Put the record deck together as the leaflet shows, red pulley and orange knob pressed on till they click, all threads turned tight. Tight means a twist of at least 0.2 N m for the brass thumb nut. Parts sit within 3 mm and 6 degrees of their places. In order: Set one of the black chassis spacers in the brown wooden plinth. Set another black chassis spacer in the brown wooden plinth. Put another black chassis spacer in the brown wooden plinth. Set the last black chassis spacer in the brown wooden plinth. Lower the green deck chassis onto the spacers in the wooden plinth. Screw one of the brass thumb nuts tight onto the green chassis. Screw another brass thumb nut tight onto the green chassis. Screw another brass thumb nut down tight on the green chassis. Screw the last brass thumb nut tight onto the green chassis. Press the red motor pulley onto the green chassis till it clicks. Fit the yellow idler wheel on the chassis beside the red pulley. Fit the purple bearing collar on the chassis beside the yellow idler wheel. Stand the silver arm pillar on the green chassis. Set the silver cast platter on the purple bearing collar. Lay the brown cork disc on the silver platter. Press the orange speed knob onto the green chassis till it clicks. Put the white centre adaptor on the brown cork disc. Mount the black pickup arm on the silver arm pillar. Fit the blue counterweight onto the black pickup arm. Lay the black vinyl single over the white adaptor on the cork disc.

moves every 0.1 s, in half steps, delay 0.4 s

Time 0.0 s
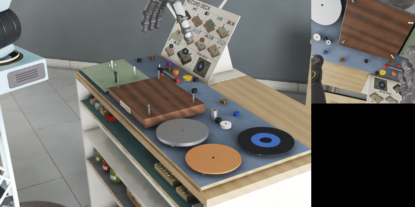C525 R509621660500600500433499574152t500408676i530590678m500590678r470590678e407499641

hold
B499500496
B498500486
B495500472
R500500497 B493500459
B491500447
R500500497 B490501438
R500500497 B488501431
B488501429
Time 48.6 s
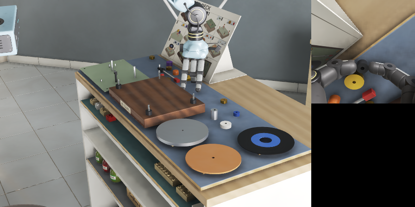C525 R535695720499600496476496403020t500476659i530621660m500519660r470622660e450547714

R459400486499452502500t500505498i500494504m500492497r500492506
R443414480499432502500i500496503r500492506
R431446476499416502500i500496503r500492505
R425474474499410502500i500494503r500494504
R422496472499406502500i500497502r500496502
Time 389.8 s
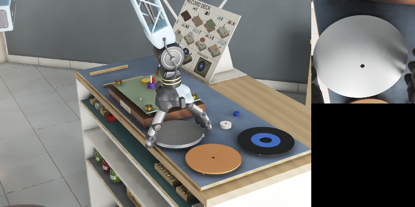C525 R513691601507600504589492545152t500400671i530600671m500600672r470601671e458517589

R497502498t500501500i500501500m500501500r500501500
Rt500496498i500503499m500503499r500502499
R496500499t500492495i500504498m500504498r500503498
R496498499t500492495r500503498
Rt500503502i500497502m500496503r500497502
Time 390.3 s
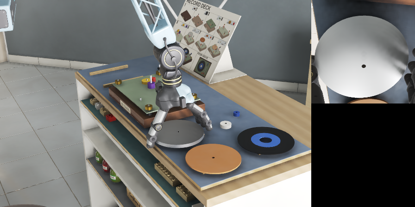C525 R513691601507600504589492545152t500401672i530600671m500600672r470601671e458517589

Rt500509505i500492505m500491505r500493505
Rt500512507i500489507m500488507r500490507
Rt500511505i500489506m500494503r500489506
Rt500508503i500489504m500501500r500489504
Rt500501500i500499500m500495502r500499500
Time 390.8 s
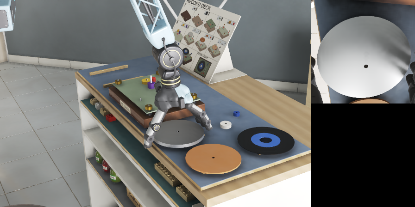C525 R512691600507600504589492545152t500396669i530603670m500603670r470603670e458517589

Rt500511505i500494503m500488505r500495502
R500502500t500524508i500487505m500481507r500489504
Rt500528509i500485505m500481507r500486505
Rt500530509i500482506m500478508r500484506
Rr500483506
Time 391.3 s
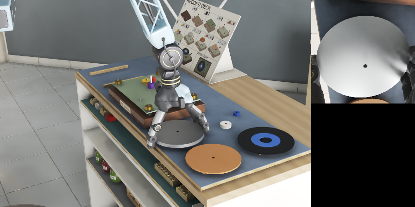C525 R512691600507600504589492545152t500406674i530594676m500598674r470593676e458517588

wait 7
R500502500
R500500500
R500498500
R500494500
R499492502
R500492500
R502492501
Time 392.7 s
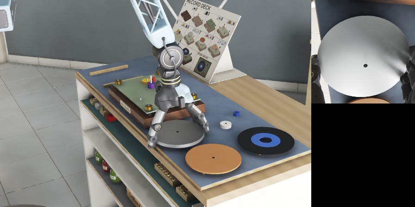C525 R512691600507600504589492545152t500409676i530593676m500597675r470591677e458516589

hold
hold
R500494500
hold
hold
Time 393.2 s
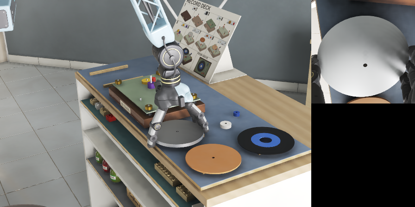C525 R512690600507600504589492545152t500408675i530592677m500596675r470591678e458516589

hold
hold
hold
R498494499t500528508m500478508
hold
R500494500
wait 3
R498502499
R500506500
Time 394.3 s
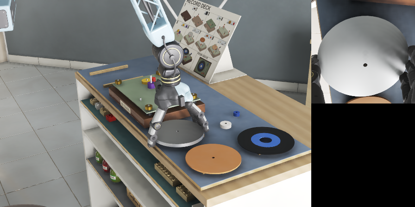C525 R512690600507600504589492545152t500408676i530592677m500596675r470590678e457515588

R499510502
R499510502t500520507i500488504m500484506r500488504
R497510500t500507503i500496502m500495503r500496502
Rt500499500i500501500m500501500r500501500
hold
Rm500500499
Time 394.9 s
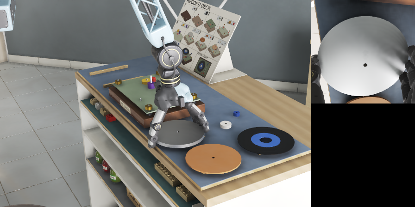C525 R513690600508600505589490545152t500409676i530592677m500596675r470590678e457516588

Rt500500501i500499500r500499500
Rt500499500i500502499m500501498r500502499
Rt500495497i500506497m500505496r500506497
Rt500492494i500509494m500509493r500509494
Rt500488491i500509493m500511492r500510493
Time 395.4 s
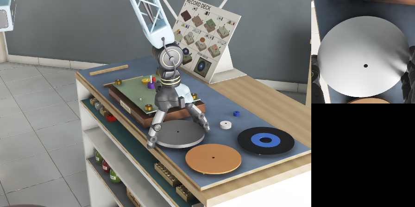C525 R513691600508600504589491545152t500405674i530595676m500599674r470593677e458516588

Rt500492494i500505496m500506496r500506495
Rt500496498m500501500
Rm500497502
Rm500496502
Rm500497502
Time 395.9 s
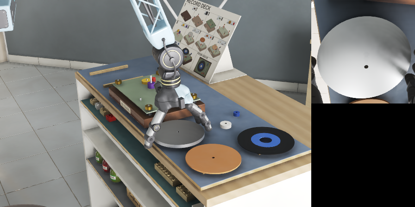C525 R512692600507600504589492545152t500395668i530604670m500608666r470603670e458517589

Rt500501500m500498502
hold
R502502501499500502500
R502502501498500503500
R502502501497500505500
R502502501
R500502500499500502500
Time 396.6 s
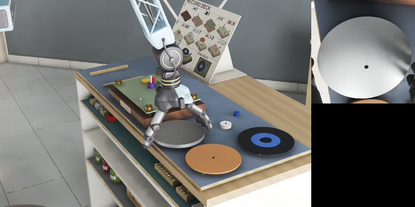C525 R512692600507600504589492545152t500394667i530605669m500605669r470604669e458517589

hold
hold
Rt500501501i500498502m500497502
Rt500504503i500495504m500494504r500496503
Rt500508506i500492506m500491506r500493506
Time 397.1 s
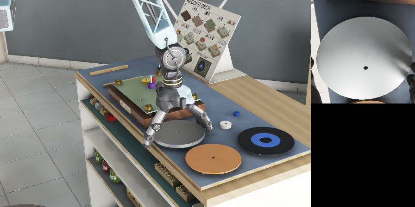C525 R512692600504600503589495545152t500394667i530605669m500605669r470604669e459518591

Rt500510507i500489507m500489507r500490507
Rt500512507i500488506m500499500r500489507
Rt500509504i500492503r500488504
Rt500503501i500497501m500501499r500498501
Rt500513505i500491503m500489505r500494502
Rt500525509i500484506m500483507r500488505
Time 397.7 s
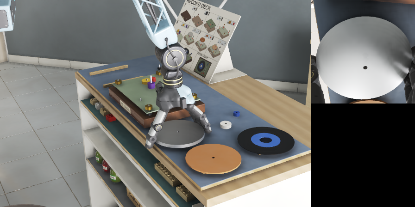C525 R513692601505600503589495545152t500400672i530596676m500599674r470597675e459518591

Rt500535510i500479507m500479508r500481506
Rt500533510i500479507r500481506
hold
Ri500479507m500480508r500482506
R500504500500500500500
hold
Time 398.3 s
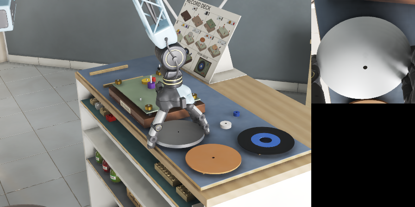C525 R512692600504600502589495545152t500408675i530593677m500597674r470592677e459517591

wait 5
R499502502
R499500502
R500496500
R500494500
R500490500
R500488500
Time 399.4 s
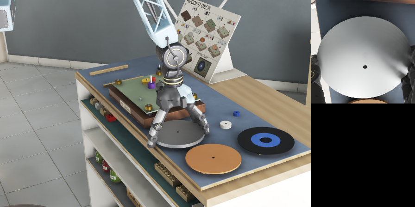C525 R512692600503600502589496545152t500408675i530592677m500597674r470591677e459517591

Rt500531509i500479507m500482507
hold
hold
hold
hold
R500494500
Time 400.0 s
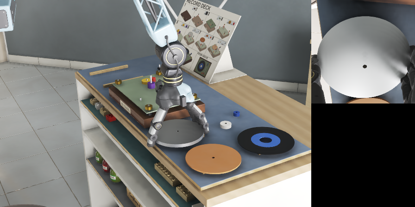C525 R512690600504600502589496545152t500407675i530592677m500597675r470591677e459516591

hold
R499494502
R499494502
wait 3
R500484500
R499470502
R498444503
R495426511
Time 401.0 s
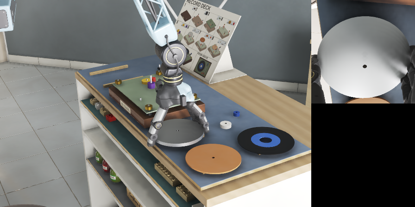C525 R513690600504600502589495545152t500407675i530592677m500597675r470591677e459516591

R493406524e465428505
R484400543e463422518
R478408565
R472428588500500503500t500530509i500478507m500483506
R470454604
